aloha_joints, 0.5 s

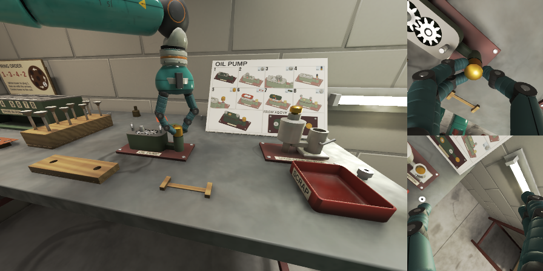R joints 61 97 -11 118 -99 96 -92, 475 -409 1133, 53 -20 -82, 52 -70 50, 126, tips 0 -75 146, 12 74 147, -12 74 147. L joints 96 38 -68 79 -96 92 -5, 544 61 898, 0 1 -100, 40 -92 -1, 17, tips 0 17 145, 12 -17 146, -12 -17 146. Torso joints 445. Base. Camera 198 -2 1021, 92 -1 -39, -2 -100 0
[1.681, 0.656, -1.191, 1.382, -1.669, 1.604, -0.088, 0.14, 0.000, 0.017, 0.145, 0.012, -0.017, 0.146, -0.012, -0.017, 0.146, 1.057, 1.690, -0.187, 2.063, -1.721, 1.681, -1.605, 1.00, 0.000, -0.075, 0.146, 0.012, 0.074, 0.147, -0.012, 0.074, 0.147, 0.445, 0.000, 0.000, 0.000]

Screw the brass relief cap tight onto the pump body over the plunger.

[1.696, 0.671, -1.220, 1.393, -1.645, 1.583, -1.257, 0.02, 0.000, 0.004, 0.140, 0.012, -0.007, 0.143, -0.012, -0.008, 0.143, 1.060, 1.688, -0.189, 2.063, -1.722, 1.683, -1.604, 1.00, 0.000, -0.075, 0.146, 0.012, 0.074, 0.147, -0.012, 0.074, 0.147, 0.445, 0.000, 0.000, 0.000]
